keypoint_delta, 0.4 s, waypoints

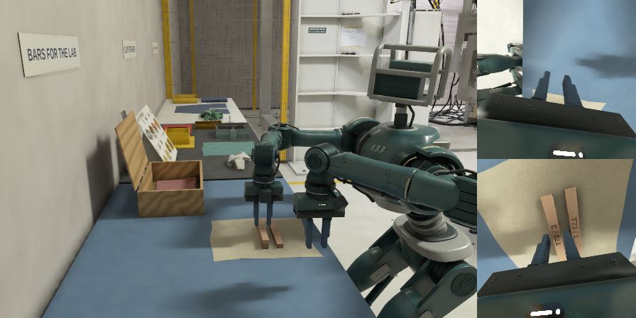R 71 511 1101, -1 100 1, 100 1 9, 26. L 184 451 854, -1 100 0, -100 -1 -9, 26. Base. Camera 563, 0 28 96, 100 0 0

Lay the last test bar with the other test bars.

R504480558498501488503501510 L500500500
